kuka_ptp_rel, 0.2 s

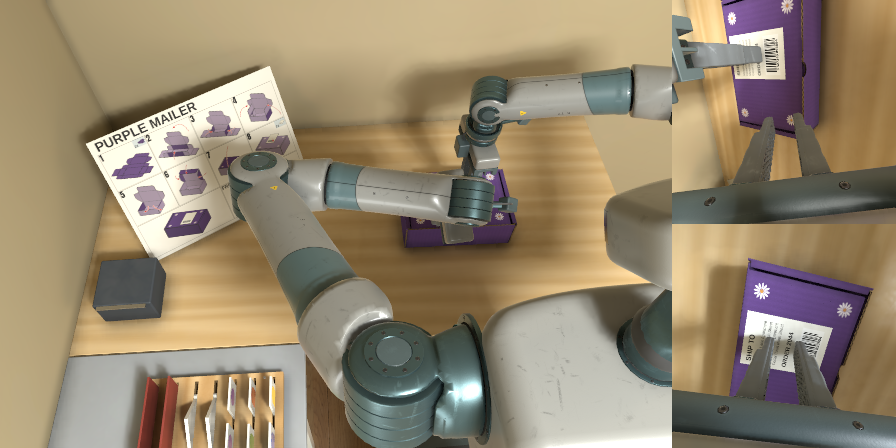R joints 87 15 -104 88 -93 75 -19, 622 -20 99, 0 0 -100, -100 -3 0, 27. L joints 73 26 -93 133 41 -101 16, 528 71 147, 52 1 -85, -85 -6 -52, 25. Torso joints 766. Base. Camera -111 297 1081, 56 -2 -83, -8 -100 -3

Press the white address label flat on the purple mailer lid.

R: PTP_REL {A1 -0.92, A2 0.08, A3 -0.48, A4 0.57, A5 -1.02, A6 -0.68, A7 0.77}
L: PTP_REL {A1 1.36, A2 9.31, A3 5.22, A4 -2.35, A5 12.16, A6 6.80, A7 -6.93}
L: GRIP(54.4)
